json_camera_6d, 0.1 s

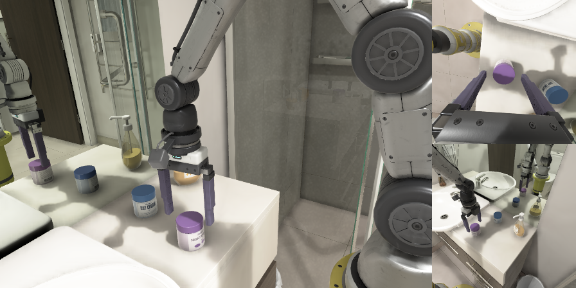R -53 133 614, 4 92 39, -90 -13 42, 80. Camera 429, -4 -92 -38
{"arm": {"position": [-0.053, 0.133, 0.614], "rotation": [-0.441, 0.364, -0.820, -0.897, -0.134, 0.422], "gripper": 0.080}}

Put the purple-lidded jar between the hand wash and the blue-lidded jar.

{"arm": {"position": [-0.051, 0.160, 0.626], "rotation": [-0.440, 0.364, -0.821, -0.897, -0.134, 0.422], "gripper": 0.080}}
